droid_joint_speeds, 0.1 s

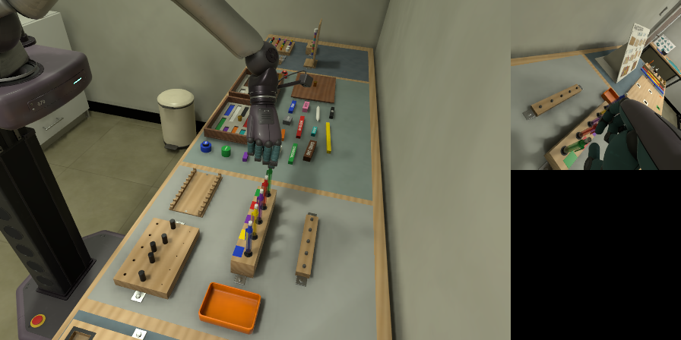R joints -14 59 5 72 129 -58 -62, 655 66 159, 0 0 -100, 35 -94 0, 5, tips 17 32 107, 18 62 107, 6 43 73, -10 41 66, -21 39 59. Torso joints 824. Base. Camera 752 -544 649, -16 75 -64, 97 25 5

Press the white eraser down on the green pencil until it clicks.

[0.00, 0.00, 0.00, 0.00, 0.00, 0.00, 0.00, 0.94, 0.000, 0.000, 0.000, 0.000, 0.000, 0.000, 0.000, 0.000, 0.000, 0.000, 0.000, 0.000, 0.000, 0.000, 0.000, 0.000, 0.000, 0.000, 0.00]
